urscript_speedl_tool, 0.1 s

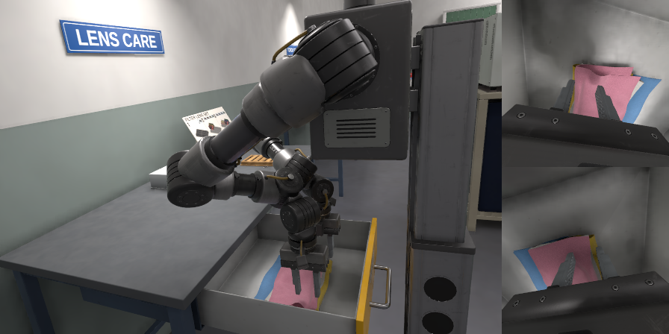R 163 543 884, 3 100 -1, 92 -3 -40, 39. L 90 543 714, 3 100 -1, -92 3 40, 39. Base. Camera 1288, -3 28 96, 99 10 0

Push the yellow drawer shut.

speedl(in_tool([-0.009, 0.032, -0.012, -0.18, -0.04, 0.01]), a=5) # right
rq_move(166) # right
speedl(in_tool([-0.001, -0.024, -0.015, 0.10, 0.00, 0.00]), a=5) # left
rq_move(166) # left
set_base([0.000, 0.000, 0.00])
